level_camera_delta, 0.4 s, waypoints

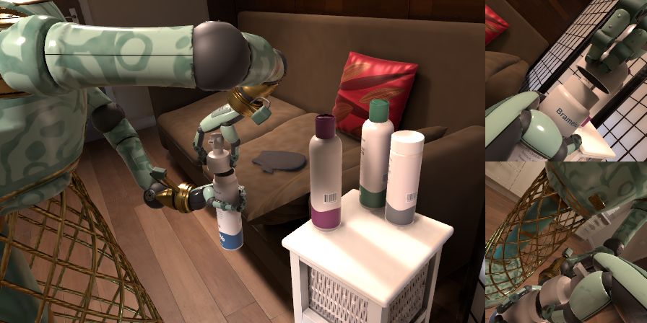R -80 303 604, -7 100 6, -97 -8 23, 39, tips 18 11 105, 17 64 105, 3 62 105. L -51 388 574, 59 -1 -81, -81 0 -59, 4, tips 15 -26 101, 18 -46 101, 4 -37 102. Camera 1162, -5 46 89, 99 11 0

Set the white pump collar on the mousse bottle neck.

R500500500500498499485t499518497i500488498m501494499 L500500500500500500496t502477492i499510497m501507497
